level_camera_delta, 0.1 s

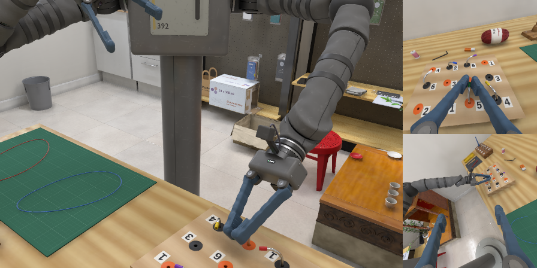R -146 144 793, 70 60 -39, -68 41 -61, 124. L 68 424 458, -57 54 -62, -59 25 76, 5. Camera 516, 1 45 89, 100 -2 0

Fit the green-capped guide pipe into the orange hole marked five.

L500501500500500500495
